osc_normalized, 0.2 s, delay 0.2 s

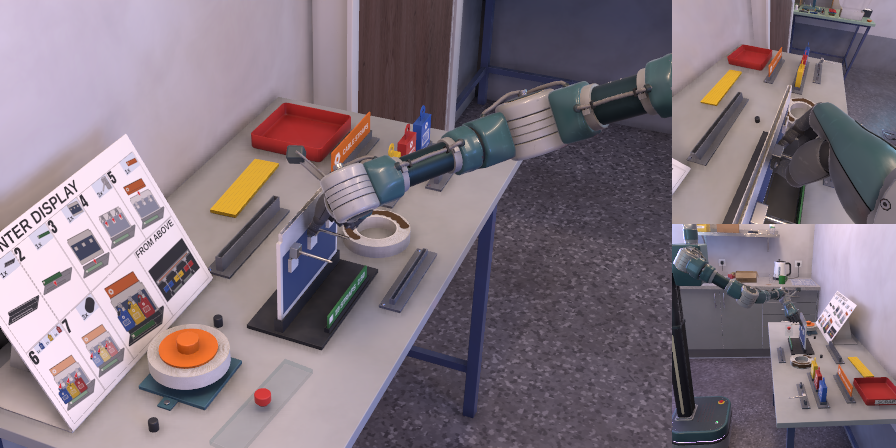R 668 -65 938, 52 -6 -85, -6 -100 3, 5, tips 16 32 124, 16 60 126, 6 45 62, -10 43 56, -22 42 51. Base. Camera 50 1245 1893, 34 -76 -55, -91 -41 0

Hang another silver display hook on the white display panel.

[0.000, 0.000, 0.000, 0.000, 0.000, 0.000, 0.79, -0.002, -0.011, -0.005, -0.001, 0.020, -0.003, 0.000, 0.000, 0.000, 0.000, 0.000, 0.000, 0.000, 0.000, 0.000, 0.000, 0.000, 0.000]
